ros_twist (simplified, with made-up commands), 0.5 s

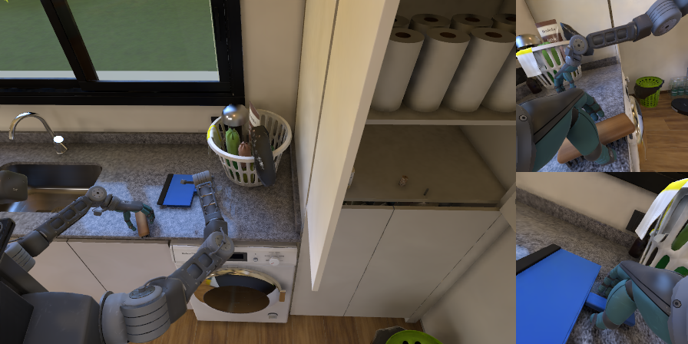R 744 -375 17, 10 22 -97, 96 -27 4, 43, tips 15 18 124, 21 75 126, 4 76 125, -12 77 122. L 580 -118 32, -32 -23 -92, -18 97 -18, 63, tips 15 -6 124, 21 -84 125, 4 -86 125, -12 -86 122. Base. Camera -292 -460 1112, 70 -14 -70, -20 -98 -1

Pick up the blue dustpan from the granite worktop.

right_twist: {linear: {x: 0.000, y: 0.000, z: 0.000}, angular: {x: 0.00, y: 0.00, z: 0.00}}
right_gripper: {position: 0.027}
right_thumb: {thumb_x: 0.000, thumb_y: 0.012, thumb_z: 0.000}
right_index: {index_x: 0.000, index_y: -0.020, index_z: 0.000}
right_middle: {middle_x: 0.000, middle_y: -0.014, middle_z: 0.001}
right_ring: {ring_x: 0.000, ring_y: -0.012, ring_z: 0.000}
left_twist: {linear: {x: 0.000, y: 0.000, z: 0.000}, angular: {x: 0.00, y: 0.00, z: 0.00}}
left_gripper: {position: 0.045}
left_thumb: {thumb_x: 0.000, thumb_y: -0.013, thumb_z: 0.000}
left_index: {index_x: 0.000, index_y: 0.019, index_z: 0.000}
left_middle: {middle_x: 0.000, middle_y: 0.017, middle_z: 0.000}
left_ring: {ring_x: 0.000, ring_y: 0.018, ring_z: 0.000}
cmd_vel: {linear: {x: 0.000, y: 0.000}, angular: {z: 0.000}}
